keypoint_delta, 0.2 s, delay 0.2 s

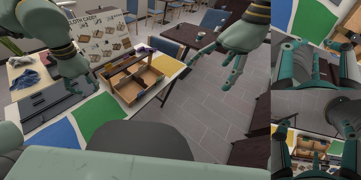R 285 221 261, 0 100 -1, -87 -1 -49, 142, tips 0 -82 147, 71 41 147, -71 41 147. L -198 299 241, 1 100 -1, -18 1 98, 50, tips 0 33 146, 29 -16 147, -29 -16 146. Base. Head 5 52. Camera 529, 0 80 60, 100 0 0

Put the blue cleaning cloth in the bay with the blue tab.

R508496482498500503498501503 L507494483498498509500501500t500501500i500500500m500500500 B460483501
